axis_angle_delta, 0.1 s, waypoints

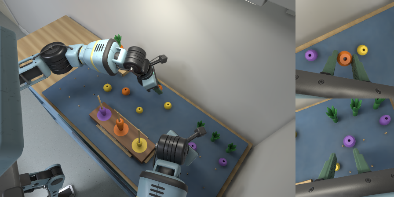R 696 -198 86, 47 14 -87, 28 -96 -1, 40. L 742 72 87, 44 -16 -88, -33 -95 1, 33. Base. Camera 449 -342 774, 27 47 -84, 88 -47 3

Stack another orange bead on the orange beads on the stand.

right position: 3.6 -3.2 0.4; rotation: 0.13 -0.53 -0.84 2.3
left position: -5.6 -2.2 3.8; rotation: 0.28 0.95 0.11 0.4; gripper: 3.1
base: 0.0 0.1 0.0
